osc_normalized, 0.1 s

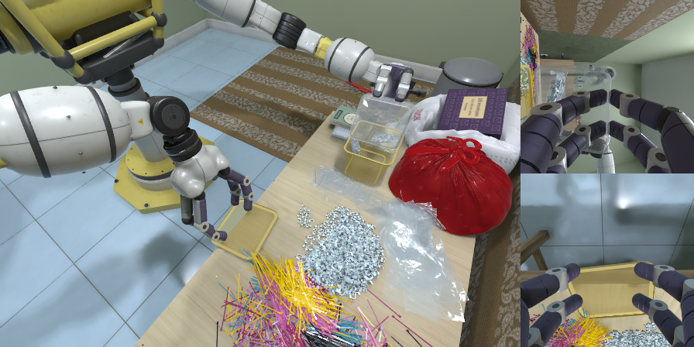R 726 -157 434, 34 1 -94, -5 100 -1, 88, tips 30 -57 234, 29 57 235, -29 56 235, -29 -57 235. L 945 315 644, 23 -91 34, -4 34 94, 0, tips 29 11 233, 29 -10 233, -29 -10 233, -29 10 233. Camera 1078 -365 1080, -45 46 -77, 78 63 -7

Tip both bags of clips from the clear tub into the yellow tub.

[0.000, 0.000, 0.000, 0.000, 0.000, 0.000, 0.12, 0.000, 0.000, 0.000, 0.000, 0.000, 0.000, 0.000, 0.000, 0.000, 0.000, 0.000, 0.000, 0.000, 0.000, 0.000, 0.000, 0.000, 0.000, 1.00, 0.000, 0.000, 0.000, 0.000, 0.000, 0.000, 0.000, 0.000, 0.000, 0.000, 0.000, 0.000]
